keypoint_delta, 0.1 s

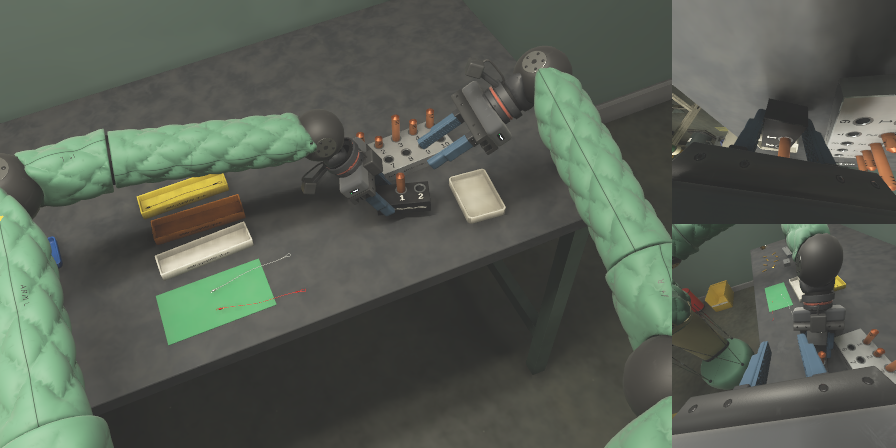R 78 833 789, -84 50 -23, -26 0 96, 38. L -1 1000 836, 52 86 1, -2 0 100, 50. Camera 1043, -8 79 61, 100 10 0

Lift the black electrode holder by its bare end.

R486506494500501500500501500 L484475477516486502524487523
